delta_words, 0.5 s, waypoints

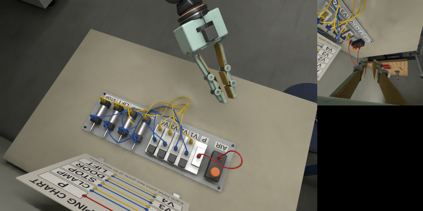R 162 610 279, 40 57 -72, 87 2 50, 21. Camera 839, -7 92 37, 100 8 0

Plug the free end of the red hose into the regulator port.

R right 13 up 9 away 29 ccw 1 tipright 1 open 39
